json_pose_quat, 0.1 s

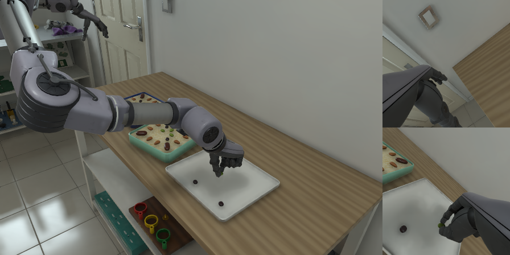R 407 -581 77, 0 -1 -100, 99 15 0, 0, tips 15 36 125, 21 56 126, 5 43 71, -11 40 63, -27 38 57. L 454 443 250, 0 0 -100, -100 0 0, 96, tips 15 12 123, 26 -105 124, 5 -106 125, -16 -106 122, -40 -102 103. Base. Camera -62 -1054 613, 52 69 -51, 80 -60 1
{"right": {"position": [0.407, -0.581, 0.077], "rotation": [0.002, 0.653, 0.758, -0.004], "gripper": 0.000, "thumb": [0.015, 0.036, 0.125], "index": [0.021, 0.056, 0.126], "middle": [0.005, 0.043, 0.071], "ring": [-0.011, 0.040, 0.063], "little": [-0.027, 0.038, 0.057]}, "left": {"position": [0.454, 0.443, 0.250], "rotation": [0.000, 0.707, -0.708, 0.000], "gripper": 0.096, "thumb": [0.015, 0.012, 0.123], "index": [0.026, -0.105, 0.124], "middle": [0.005, -0.106, 0.125], "ring": [-0.016, -0.106, 0.122], "little": [-0.040, -0.102, 0.103]}, "base": [0.000, 0.000, 0.000]}

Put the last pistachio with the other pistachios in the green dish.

{"right": {"position": [0.408, -0.538, 0.083], "rotation": [0.002, 0.581, 0.814, 0.001], "thumb": [0.015, 0.039, 0.125], "index": [0.021, 0.052, 0.125]}, "left": {"position": [0.454, 0.443, 0.251]}}
